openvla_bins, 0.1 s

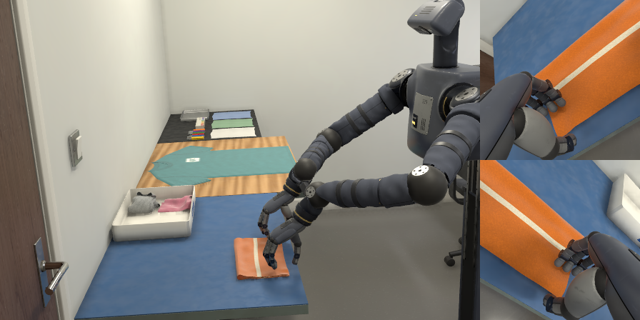R 119 232 1854, 9 96 26, -99 10 -5, 42, tips 15 18 124, 21 75 125, 4 76 125, -12 76 122, -28 78 109. L 126 286 1649, 9 96 26, 100 -8 -5, 42, tips 15 -19 124, 21 -75 125, 4 -75 125, -13 -76 122, -28 -78 109. Base. Camera 748, -6 -96 -26

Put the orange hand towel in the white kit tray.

128 132 129 128 128 127 112 128 128 128 128 128 128 128 128 128 128 128 128 128 128 128 128 132 129 128 128 127 110 128 128 128 128 128 128 128 128 128 128 128 128 128 128 128 128 128 128
